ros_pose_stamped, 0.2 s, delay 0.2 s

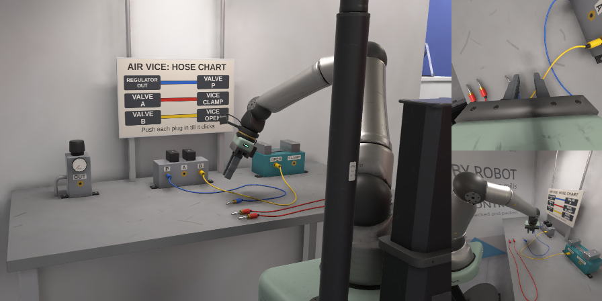R 559 80 82, 8 43 -90, 96 -29 -5, 29. Base. Camera -667 639 438, 89 -40 -20, -41 -91 2
pose: {position: {x: 0.5586, y: 0.0796, z: 0.0823}, orientation: {x: -0.786, y: -0.576, z: -0.163, w: 0.152}}
gripper: {position: 0.0285}
base: {forward: 0.0000, left: 0.0000, turn_left: 0.000}

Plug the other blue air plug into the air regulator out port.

pose: {position: {x: 0.5168, y: 0.0454, z: 0.0597}, orientation: {x: -0.667, y: -0.693, z: -0.186, w: 0.201}}
base: {forward: 0.0002, left: 0.0000, turn_left: 0.000}
